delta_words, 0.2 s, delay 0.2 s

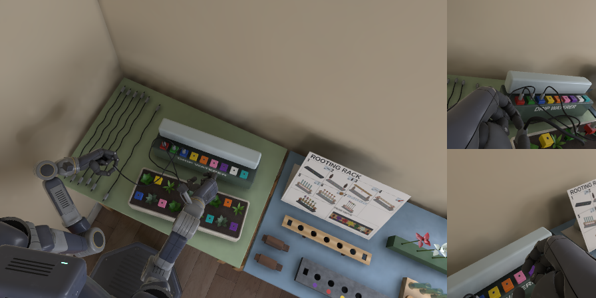R 10 1171 342, -31 68 67, 91 1 41, 12, tips 17 28 106, 17 66 108, 7 44 74, -10 41 66, -22 39 60. L -295 1224 381, 76 59 -27, -34 1 -94, 2, tips 18 -33 108, 18 -57 109, 6 -45 62, -10 -43 55, -22 -42 51. Base. Camera 1477, 8 93 36, 100 -8 0

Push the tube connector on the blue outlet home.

R right 38 up 7 near 46 tipaway 2 ccw 15 tipleft 1t500500500i500500500m500499499r500500500l500500500 L right 14 down 42 near 40 tipnear 1 cw 8 tipleft 1 close 2t501486493i503511493m500500501r500500500l500500500 B500500500
